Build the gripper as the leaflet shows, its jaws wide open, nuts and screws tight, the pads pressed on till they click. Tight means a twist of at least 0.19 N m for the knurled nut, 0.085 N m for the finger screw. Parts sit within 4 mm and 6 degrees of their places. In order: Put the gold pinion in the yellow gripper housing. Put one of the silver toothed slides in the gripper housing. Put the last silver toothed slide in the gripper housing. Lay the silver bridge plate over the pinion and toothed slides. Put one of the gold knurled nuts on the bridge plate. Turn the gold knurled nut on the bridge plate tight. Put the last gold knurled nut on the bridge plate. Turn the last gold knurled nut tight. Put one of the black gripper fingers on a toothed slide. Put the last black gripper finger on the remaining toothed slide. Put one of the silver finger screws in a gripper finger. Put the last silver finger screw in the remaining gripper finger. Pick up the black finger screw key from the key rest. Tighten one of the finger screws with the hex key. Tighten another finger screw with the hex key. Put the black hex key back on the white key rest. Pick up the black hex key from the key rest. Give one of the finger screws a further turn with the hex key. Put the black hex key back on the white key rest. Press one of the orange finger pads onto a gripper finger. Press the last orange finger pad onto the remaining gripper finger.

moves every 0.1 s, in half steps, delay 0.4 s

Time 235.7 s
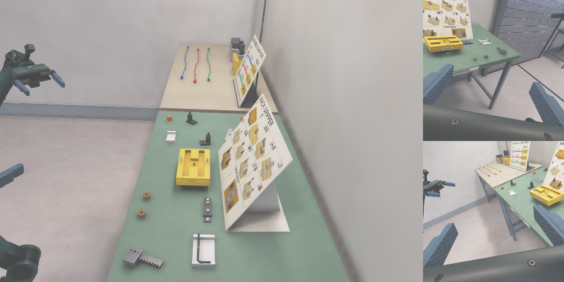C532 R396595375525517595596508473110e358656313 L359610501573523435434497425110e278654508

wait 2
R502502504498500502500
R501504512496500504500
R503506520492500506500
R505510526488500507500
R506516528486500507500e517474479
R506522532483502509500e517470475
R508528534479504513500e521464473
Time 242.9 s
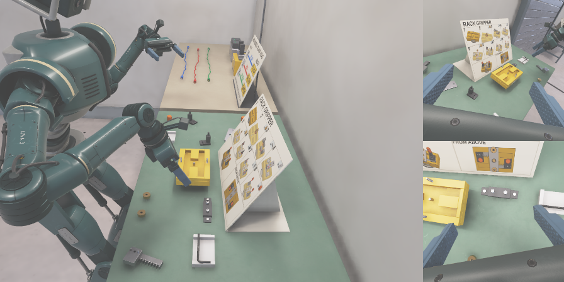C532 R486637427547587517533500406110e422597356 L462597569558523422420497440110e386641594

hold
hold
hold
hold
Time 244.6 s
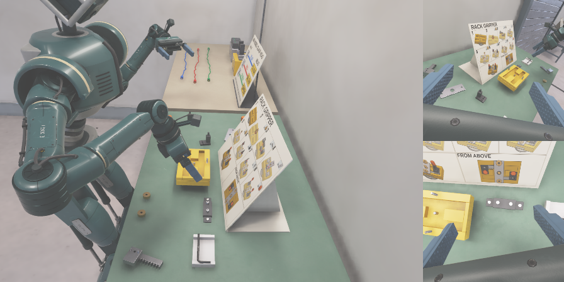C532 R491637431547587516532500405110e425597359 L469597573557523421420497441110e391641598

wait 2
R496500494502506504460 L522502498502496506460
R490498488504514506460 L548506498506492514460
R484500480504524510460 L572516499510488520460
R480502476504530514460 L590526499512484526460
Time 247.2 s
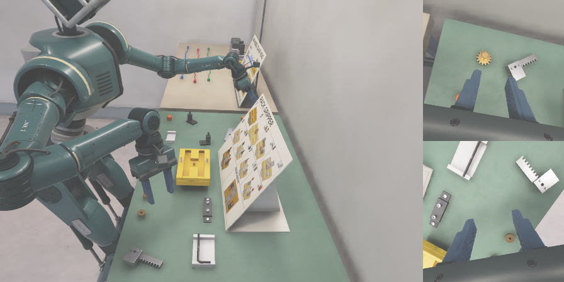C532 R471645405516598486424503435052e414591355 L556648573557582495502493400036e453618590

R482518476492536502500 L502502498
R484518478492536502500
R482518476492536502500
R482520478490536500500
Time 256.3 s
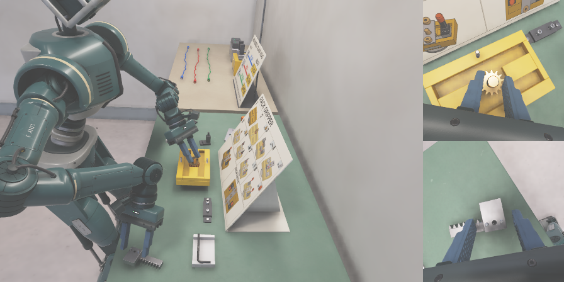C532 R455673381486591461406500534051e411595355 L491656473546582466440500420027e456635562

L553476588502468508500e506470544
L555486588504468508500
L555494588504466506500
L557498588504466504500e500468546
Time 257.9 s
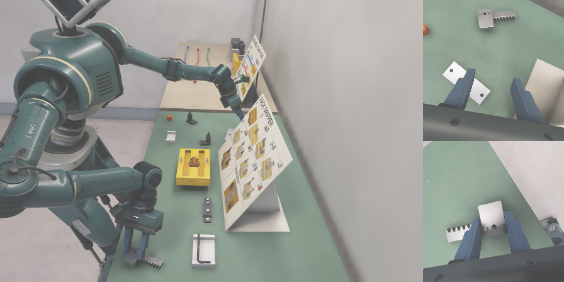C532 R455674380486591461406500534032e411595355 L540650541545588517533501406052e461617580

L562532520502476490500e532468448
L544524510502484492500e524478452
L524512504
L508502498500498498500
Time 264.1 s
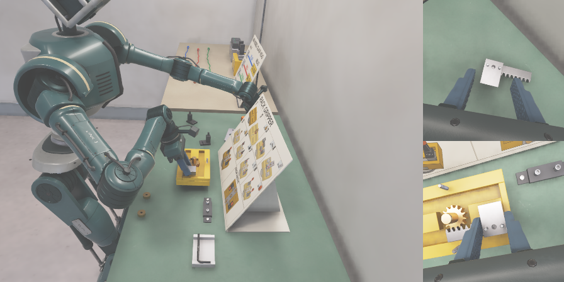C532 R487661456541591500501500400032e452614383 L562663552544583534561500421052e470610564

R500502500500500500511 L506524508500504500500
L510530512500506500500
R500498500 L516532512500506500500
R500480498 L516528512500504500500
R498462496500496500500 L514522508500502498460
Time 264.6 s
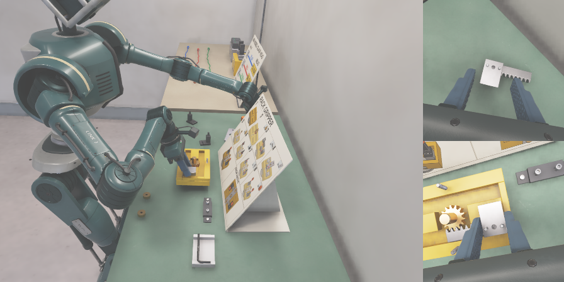C532 R487662456541591500501500400032e452615383 L563664552544583533561500421052e470610563

R490456488498484502500 L508512506500500498460
R484462478498472504487 L502504502500500500460
R496474462500466506500 L500498500500500500460
R510486452500464506500e452454442 L500498500500500500467
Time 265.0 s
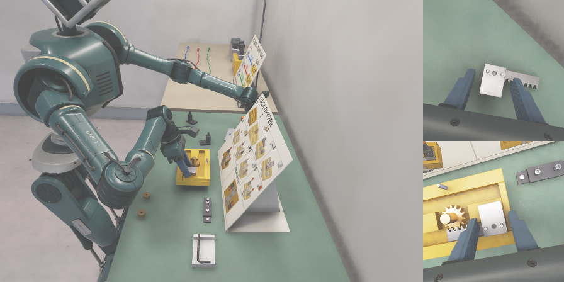C532 R487659456541591500501500400043e453613382 L566672555545583532558500418052e471611558

R522494450500464504500
R528500450500464502500
R530508452502464502500
R530514454502464502500 L500498500502500500500
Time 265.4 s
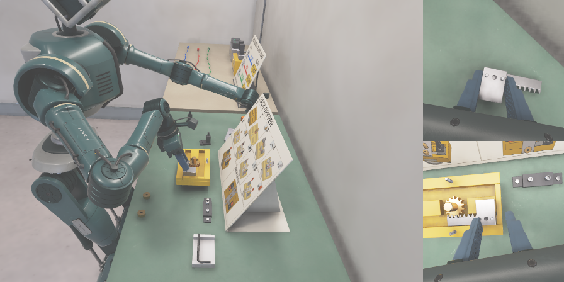C532 R485652450537592508522499403030e445605372 L567673556545583532558500418032e471612558

R532520456502464500500
R532524460502464498500
R530530462502464498500
R528536466504464496500
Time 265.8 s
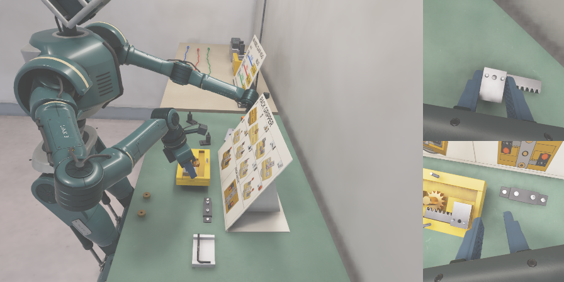C532 R491652440533593517545500411030e437600365 L567673556545583531558499418032e471612558

R526542472504464496500
R522546480504466496500
R514540488504472496500
R508528494504480496500
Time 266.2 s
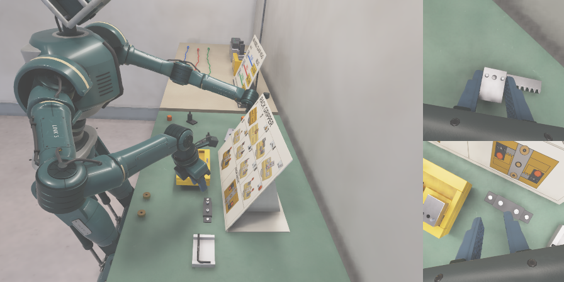C532 R499658430527592527570501428030e431599362 L567673556545583532558500418032e471612558

R502514500 L500500500
R500504500500498498500
hold
hold
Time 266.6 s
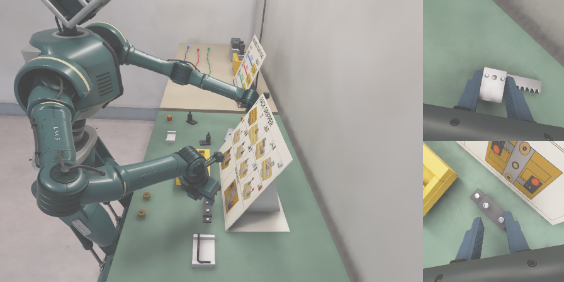C532 R503667426522591536584501446030e432602363 L567673556545583532558500418032e471612558

L496478500500502500500
L490454498500504500500
L484428496500506500500
L478412492500508502500
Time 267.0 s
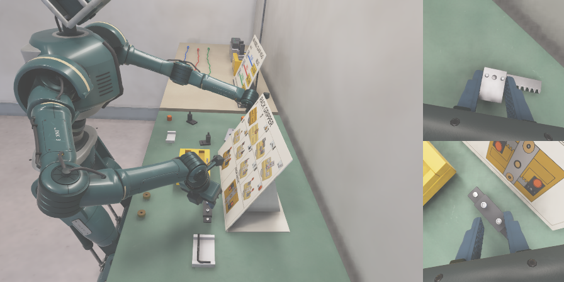C532 R503668425522590537586500449030e432602363 L567673556545583532558500418032e471612558

L472404490498508502500
L468402486498508502500
L464404482500510502500
L460404476500510500500
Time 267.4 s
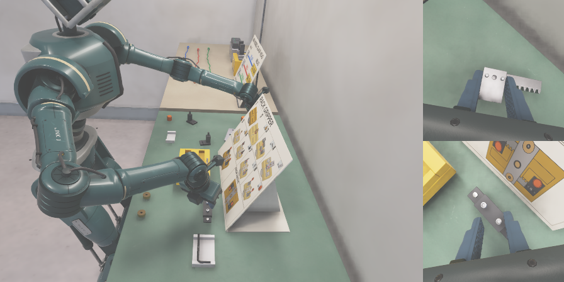C532 R503668426522590537586500449030e432602363 L565664555546583531555500416032e470610566

L456408472498510500500
L454410468498510502500
L450414460500510502500
L446420454500510500500
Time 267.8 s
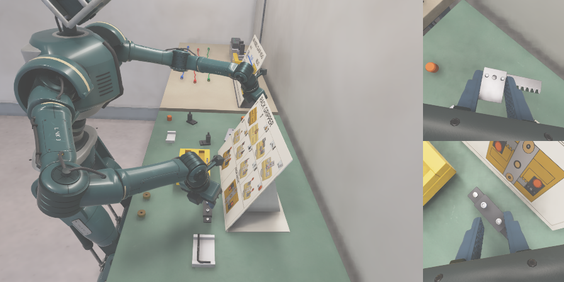C532 R503668426522590537586500448030e432602363 L557641552548584526548501412032e468602578

L442428450500510500500
L440432446498510500500
L437442437498510500500e506458496
L433452431500510500500e506436498
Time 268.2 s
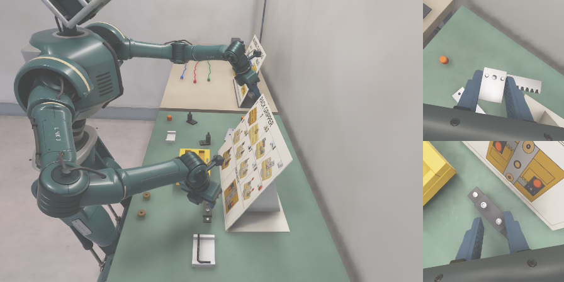C532 R503668425522590537586500448030e432602363 L546622544549584522541501409032e467595582

L429466429500510500500e504430492
L429478427500510500500e504434488
L429492423498510500500e506436476
L429508421498510500500e506446472
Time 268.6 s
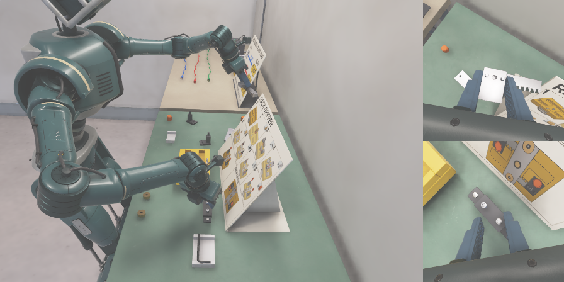C532 R503668426522590537586500449030e432602363 L532608531551584518533500406032e469586581

L433526425500510500500e512474462
L439540430500510500500e516498458
L445556436500510500500
L448566442500510500500
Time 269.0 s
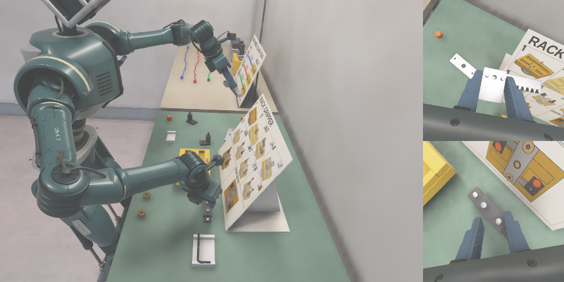C532 R503668426522590537586500448030e432602363 L519605517552584515527500404032e469576579

L456578448500512500500
L464586456500512500500
L472592466500510498500
L478594476498510498500
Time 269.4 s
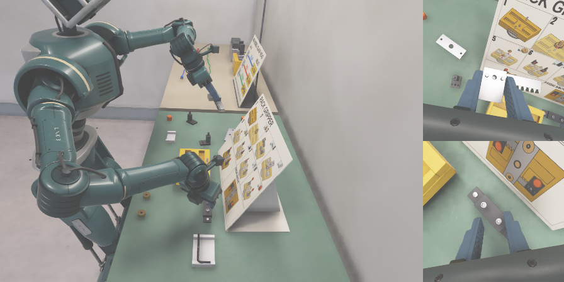C532 R503668426522590537586500448030e432602363 L505614502553584511519500402032e473574570

L484592482498510500500
L490586488500510500500
L496570494500508498500
L498550500
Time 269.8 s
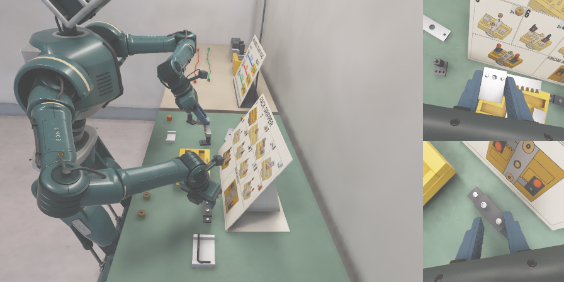C532 R503668425522590537586500448030e432602363 L497636491555583507511501401032e475587561

L498526502500502500500
hold
hold
hold
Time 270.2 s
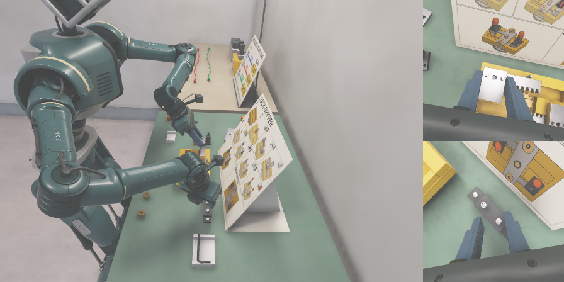C532 R503668425522590537586500448030e432602363 L495652489556583503505500400032e475594560

hold
hold
L500496500
hold
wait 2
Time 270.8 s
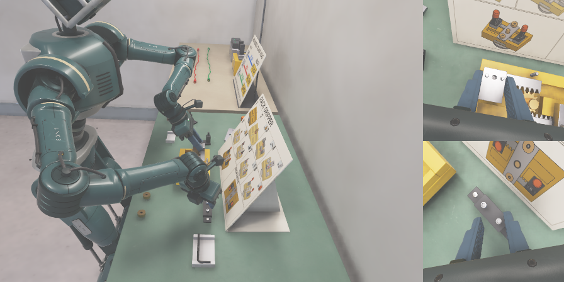C532 R503668425522590537586500448030e432602363 L495655489555583503504501400032e475596560

L498502496
L496504492
L496506494e502496492
L498508498
L500510500
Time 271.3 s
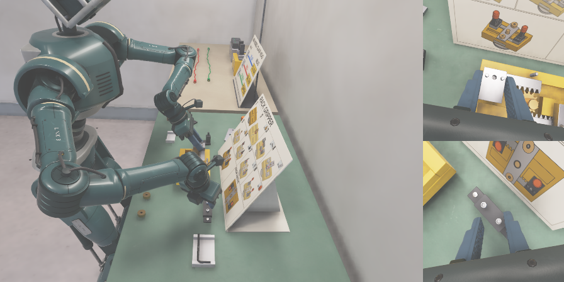C532 R503668426522590537586500448030e432602363 L495655489555583503504501400032e475596560

L500510500
L500512500
L500514500
hold
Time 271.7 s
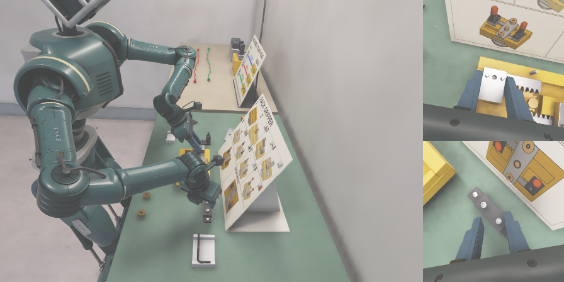C532 R503668425522590537586500448030e432602363 L494658488555583503504501400032e475597559

hold
hold
L500504502502500500515
L500504500502500500511
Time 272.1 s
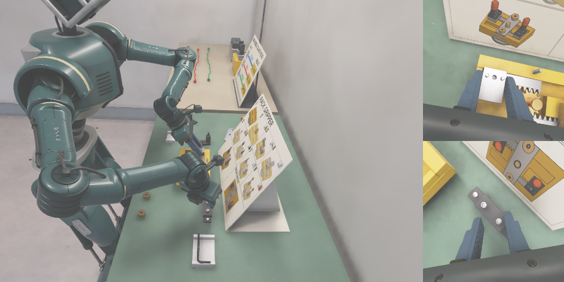C532 R503668426522590537586500448030e432602363 L494660488556583502504500400032e475598559

hold
L500500500
L500488500
L500468500
L504452508498492502519
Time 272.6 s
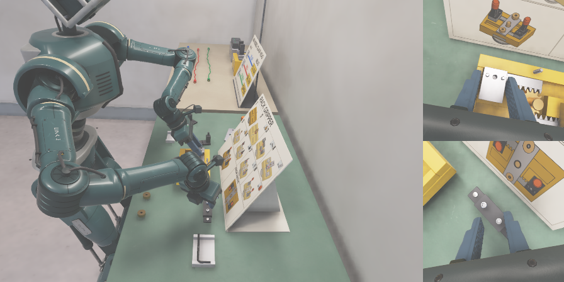C532 R503668426522590537586500448030e432602363 L494660488556583503504500400041e475598559

L514444524494478508500
L524448540490470512500
L532460556490468512500
L537472564490466510500
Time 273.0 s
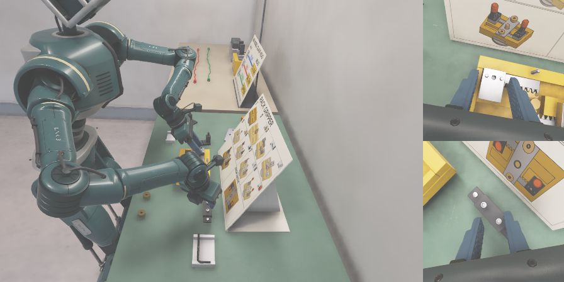C532 R503668426522590537586500448030e432602363 L494657488556583503504501400043e475597559

L541482568492464510500
L541492570494464510500
L541498570494466508500e486490538
L541504570494466508500e486496534
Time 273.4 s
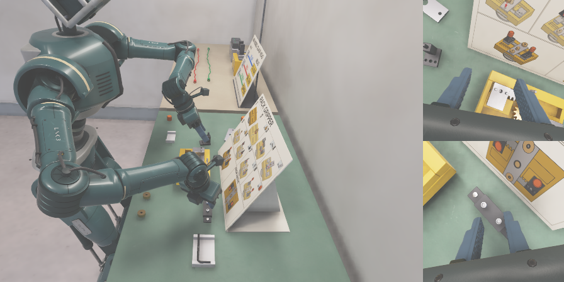C532 R503668425522590537586500448030e432602363 L499646496548587508524495403062e474592566

L541508570496464508500e486506530
L539516570498464508500e488506524
L539520570498464506500
L537528568498464504500
